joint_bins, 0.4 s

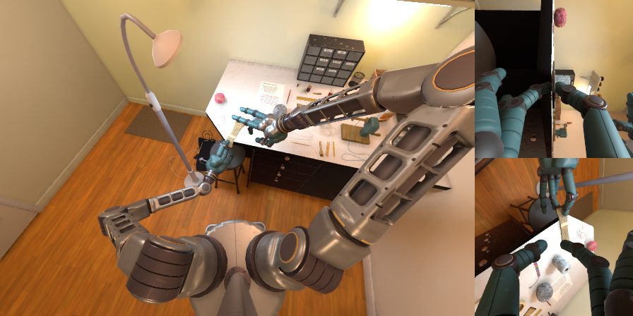R joints 25 28 18 125 22 8 -86, 660 -142 1091, 37 43 -82, 52 63 57, 31, tips 0 -31 232, 37 165 206, 0 28 235, -37 164 207. L joints 69 104 41 112 -67 -44 117, 728 30 916, 91 -42 -1, 1 0 100, 0, tips 0 14 231, 37 -124 232, 0 -13 234, -37 -124 232. Torso joints 231. Camera 43 -4 1916, 50 -3 -87, -5 -100 0

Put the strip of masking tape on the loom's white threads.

128 128 128 128 128 128 128 38 128 128 128 128 128 128 128 128 128 128 128 128 128 128 128 128 128 128 128 38 128 155 134 128 102 113 128 89 138 128 102 113 128
